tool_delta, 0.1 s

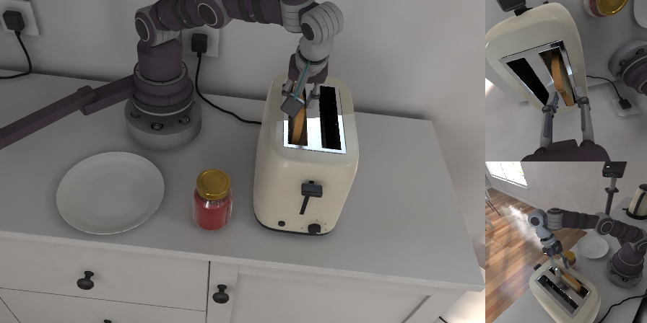R 131 440 545, 5 93 36, -100 2 9, 29. Camera 676, 6 74 67, 100 -9 0

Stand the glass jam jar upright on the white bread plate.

R519537480500508504540
